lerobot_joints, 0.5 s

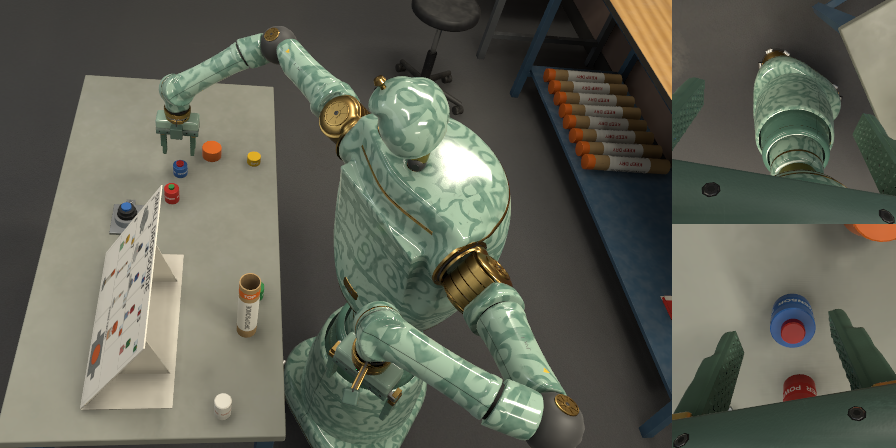R joints 57 93 -81 81 118 -69 -58, 318 -644 78, 1 1 -100, -89 47 -1, 64. L joints 138 70 -112 133 -107 114 -135, 344 287 328, 0 0 -100, 36 -93 0, 110. Torso joints 315. Base. Camera 785 649 1409, -42 -50 -76, -85 50 15
{"right_j1.pos": 56.8, "right_j2.pos": 93.3, "right_j3.pos": -80.7, "right_j4.pos": 80.8, "right_j5.pos": 117.8, "right_j6.pos": -68.6, "right_j7.pos": -58.4, "right_grip.pos": 58, "left_j1.pos": 137.6, "left_j2.pos": 69.5, "left_j3.pos": -111.7, "left_j4.pos": 132.7, "left_j5.pos": -107.1, "left_j6.pos": 113.6, "left_j7.pos": -135.0, "left_grip.pos": 100, "t1.pos": 315.3, "forward.pos": 0.0, "left.pos": 0.0, "turn_left.pos": 0.0}

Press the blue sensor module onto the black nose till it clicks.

{"right_j1.pos": 55.5, "right_j2.pos": 91.8, "right_j3.pos": -81.7, "right_j4.pos": 82.0, "right_j5.pos": 115.4, "right_j6.pos": -65.4, "right_j7.pos": -56.7, "right_grip.pos": 58, "left_j1.pos": 137.6, "left_j2.pos": 69.5, "left_j3.pos": -111.7, "left_j4.pos": 132.7, "left_j5.pos": -107.1, "left_j6.pos": 113.5, "left_j7.pos": -135.0, "left_grip.pos": 100, "t1.pos": 315.3, "forward.pos": -0.1, "left.pos": 0.1, "turn_left.pos": 0.0}
